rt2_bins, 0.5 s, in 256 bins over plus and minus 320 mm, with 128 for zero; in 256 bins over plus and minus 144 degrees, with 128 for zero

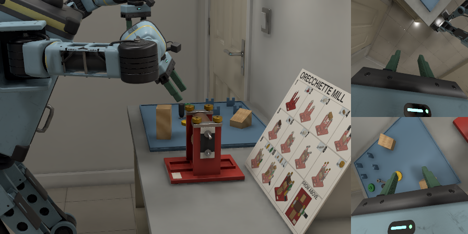R 489 -114 146, 57 0 -82, -29 -93 -20, 64. L 384 401 254, 0 1 -100, -89 -45 -1, 47. Base. Camera 279 -1715 543, 12 95 -28, 99 -12 -1

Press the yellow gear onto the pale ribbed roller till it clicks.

0 132 165 106 115 121 143 106 128 128 128 128 128 128 146 128 128 128
